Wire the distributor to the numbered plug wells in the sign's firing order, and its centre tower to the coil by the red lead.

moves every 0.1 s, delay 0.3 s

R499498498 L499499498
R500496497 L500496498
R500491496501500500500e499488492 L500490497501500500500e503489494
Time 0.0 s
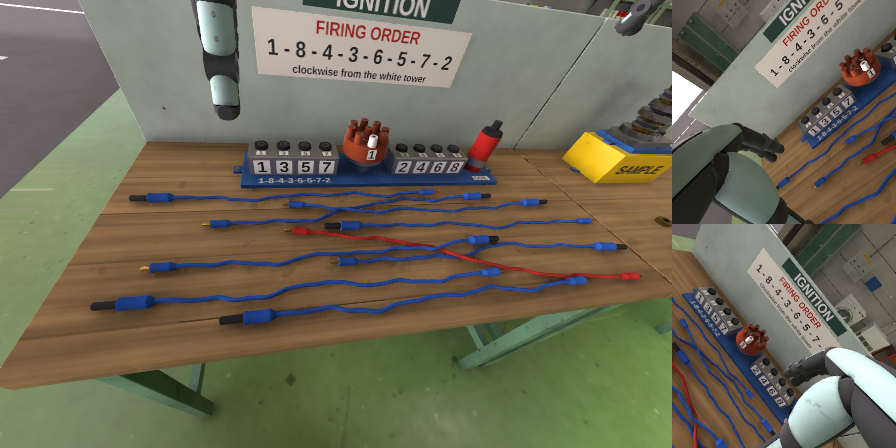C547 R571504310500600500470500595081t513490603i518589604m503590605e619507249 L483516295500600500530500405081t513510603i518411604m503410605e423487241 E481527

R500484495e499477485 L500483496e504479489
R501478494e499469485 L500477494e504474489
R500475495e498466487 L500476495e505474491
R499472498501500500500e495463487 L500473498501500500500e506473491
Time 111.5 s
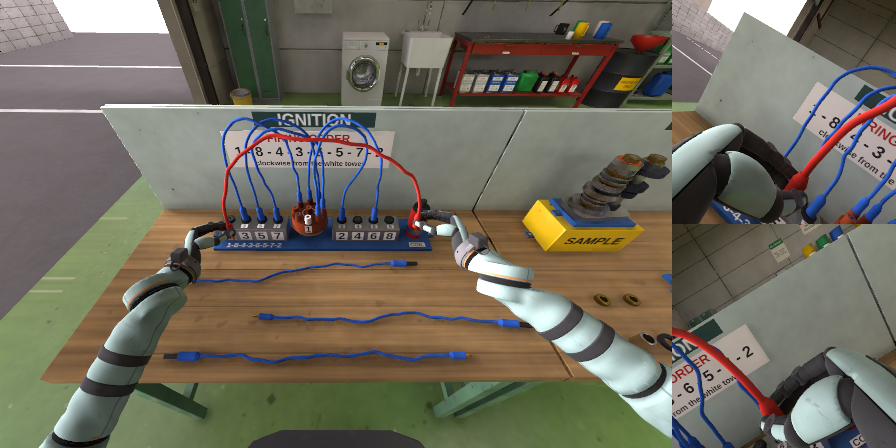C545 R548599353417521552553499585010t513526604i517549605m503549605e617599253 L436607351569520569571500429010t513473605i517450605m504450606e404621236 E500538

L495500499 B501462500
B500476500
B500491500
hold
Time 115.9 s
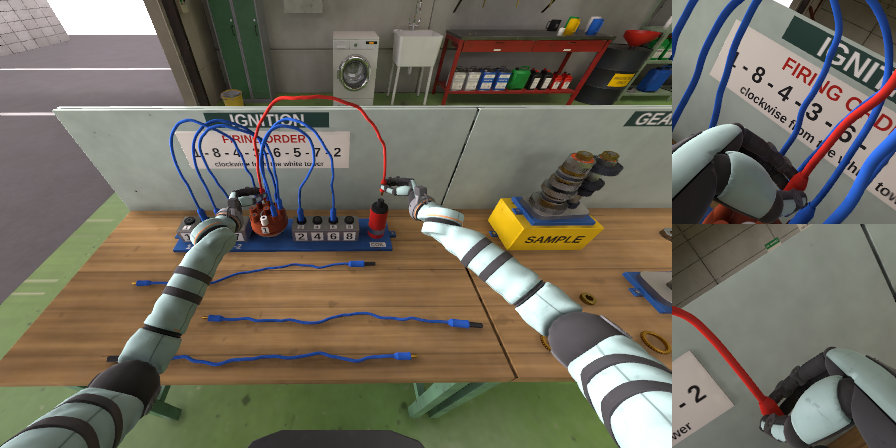C545 R533603390417518552553499585010t513527604i518549606m503550605e592597283 L445610388569520569571500429010t513472605i517450606m504450606e418614270 E500538

R500507498 L500507498
R500506498 L500506499
R500505499 L500505499
R500503499500500501500 L500503499
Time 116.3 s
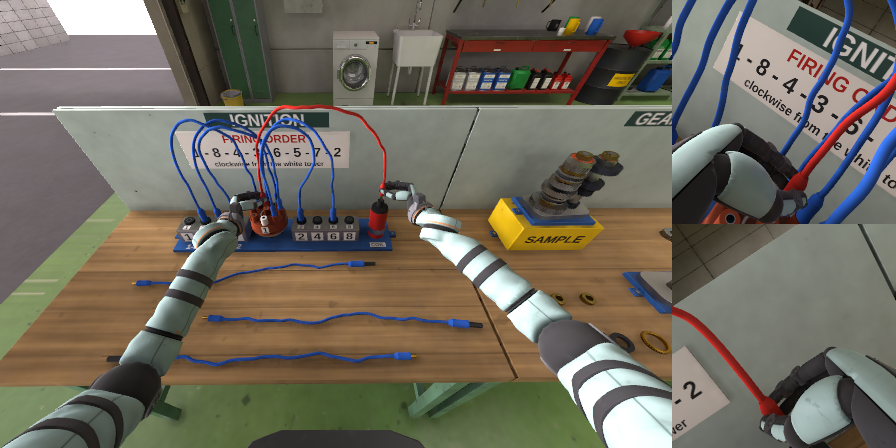C545 R533607390416516552553498585010t513527604i518549606m503550605e590601282 L445614388569521569571499429010t513472605i517450606m504450606e418615270 E500538

hold
Rt500512496i499491496m501496498 L500500499t502486495i500509497m500506497
Rt500514496i499490496m501495498 Lt502484495i500510496m500507497
Rt501515495i499489496 Lt502483494i500511496
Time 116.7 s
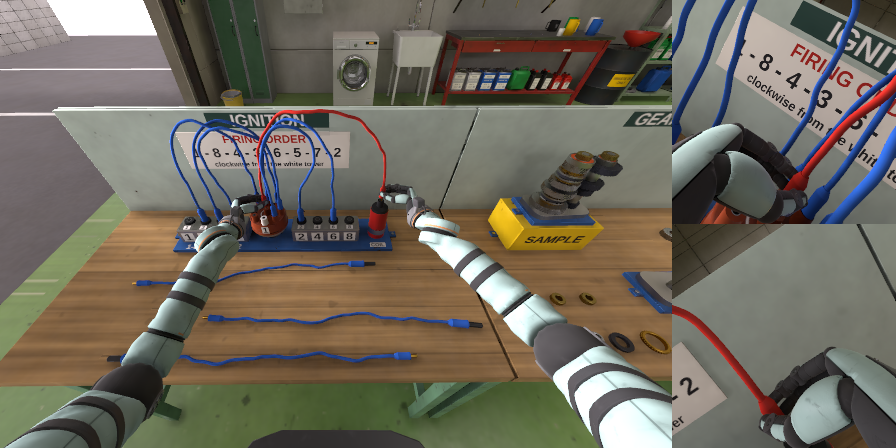C545 R533609391416515552553498585010t514527604i518549606m503550605e588602281 L445616389569520569571500429010t513472605i517450606m504449606e419615270 E500538

Ri499489496
Rt501519493i499487494m500494497 L500500499t502479492i499513495m500508496
R500503499500500499500t503532484i498478489m500489495 L500503499t504467482i498522489m500513493
R499507499t506542472i498470481m500484491 L501506499499500500500t507457470i497529482m501518490
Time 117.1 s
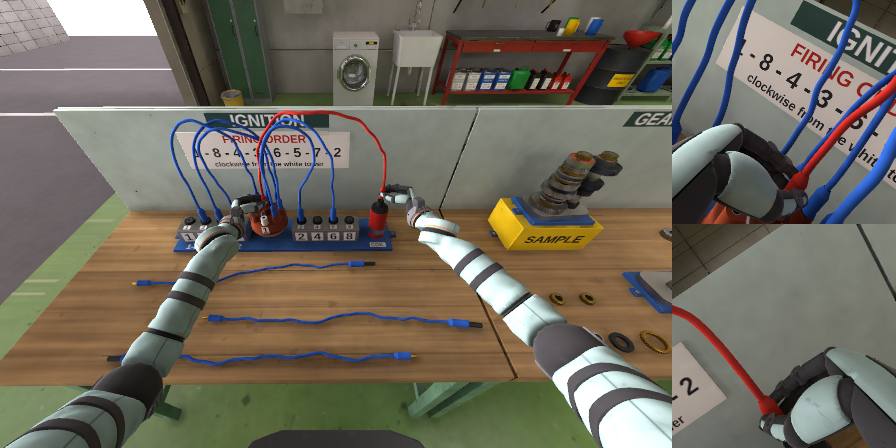C545 R533609391416515552553498585010t514527604i518549606m504550605e588602281 L445616389569520569571500429010t513472605i519450605m504450605e419615270 E500538

R499510499 L502509499498500500500t506457470i497530482
R499511500499501499500t505542472i497469481m500484491 L502511500t506458471
R499507500 L502508500
R500506500499500499500
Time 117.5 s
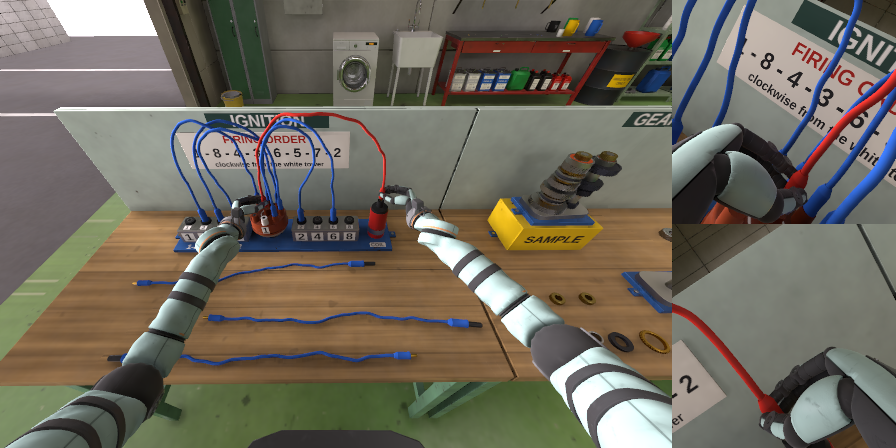C545 R533611391416516552553497585008t515528604i518549605m508549605e587604282 L445618389569521569571499429008t514470604i518450605m502450605e420615270 E500538

hold
L502506500498500500500
Lt506458470i497531481m503517491
hold
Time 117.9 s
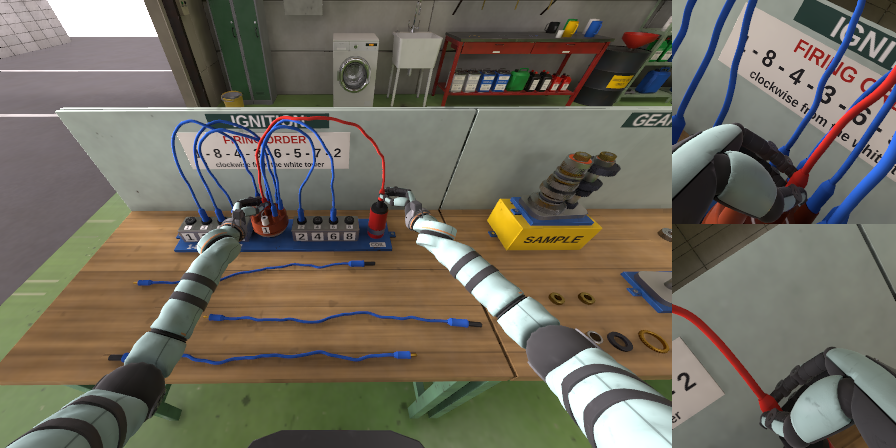C545 R533611392417516553553497585008t515529604i518549605m501549605e586604282 L445618390569520569571499430008t514470604i518450605m501450605e420615271 E500538

hold
hold
hold
L503508500498500501500
